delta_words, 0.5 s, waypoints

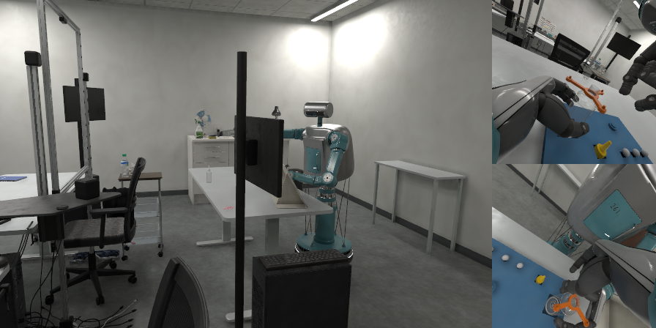R 190 478 2697, 0 100 0, 99 0 10, 10, tips 15 28 124, 15 64 125, 7 43 74. L 173 566 2643, -40 34 85, 91 0 42, 48, tips 15 -16 124, 24 -78 125, 6 -78 125. Base. Camera 626, 0 17 99, 100 -1 0

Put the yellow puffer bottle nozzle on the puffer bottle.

R right 8 down 27 away 26 cw 29 open 1t500500500i499499500m500500500 L down 1 tipaway 0 open 1t500500500i500500500m500500500 B500500500
